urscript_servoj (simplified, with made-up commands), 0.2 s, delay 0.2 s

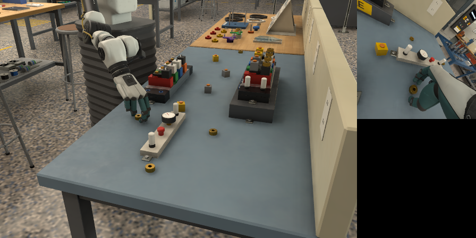R joints 45 27 52 24 -61 -8, 623 -493 15, 0 0 -100, 99 -17 0, 39, tips 15 20 124, 24 74 126, 7 74 126, -10 41 66, -22 39 59. Torso joints 355. Base. Camera 1312 -1134 479, -56 69 -46, 78 63 -1
servoj([0.7941, 0.4713, 0.9015, 0.4161, -1.0685, -0.1335])
rq_move(152)
set_thumb([0.015, 0.020, 0.124])
set_index([0.024, 0.074, 0.126])
set_middle([0.007, 0.074, 0.126])
set_ring([-0.010, 0.041, 0.066])
set_little([-0.022, 0.039, 0.059])
set_torso([0.355])
set_base([0.000, 0.000, 0.0000])

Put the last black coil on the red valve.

servoj([0.8078, 0.4640, 0.8477, 0.4152, -1.0336, -0.1519])
set_index([0.024, 0.074, 0.125])
